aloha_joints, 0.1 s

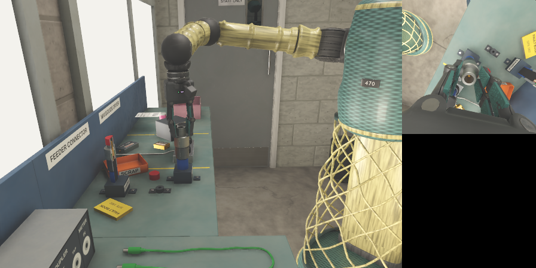R joints 102 48 76 92 98 85 -21, 811 -283 171, -1 -1 -100, 90 -43 0, 38. Torso joints 689. Base. Camera 1304 413 449, -60 -73 -33, -77 64 -3
[1.774, 0.832, 1.327, 1.612, 1.703, 1.485, -0.370, 0.34, 0.689, 0.000, 0.000, 0.000]

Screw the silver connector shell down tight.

[1.763, 0.836, 1.341, 1.614, 1.699, 1.486, -0.824, 0.34, 0.690, 0.000, 0.000, 0.000]
